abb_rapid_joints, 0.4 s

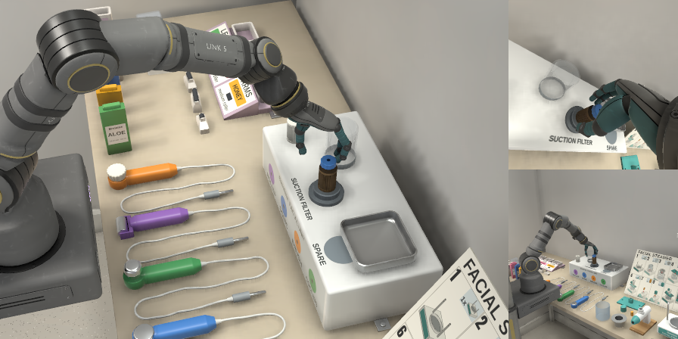R joints 23 32 39 97 -66 41 78, 581 26 84, 0 0 -100, 91 -42 0, 48, tips 13 11 105, 18 71 106, 3 72 106. Torso joints 567. Base. Camera 248 -866 960, 17 70 -70, 97 -25 -1
MoveAbsJ [23.1,31.9,39.1,97.4,-66.2,41.2,77.9], vmax, fine, tool0;
g_MoveTo 47.8;
Set_thumb [12.8,11.1,104.6];
Set_index [18.2,70.5,105.6];
Set_middle [3.4,72.5,105.8];
Set_torso [567.0];
Set_base [0.0,0.0,0.0];

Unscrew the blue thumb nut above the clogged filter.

MoveAbsJ [25.3,33.3,38.6,95.2,-65.3,40.2,73.9], vmax, fine, tool0;
g_MoveTo 43.1;
Set_thumb [13.1,10.4,104.5];
Set_index [18.2,67.5,105.5];
Set_middle [3.6,64.7,104.4];
Set_base [-0.2,0.1,0.0];
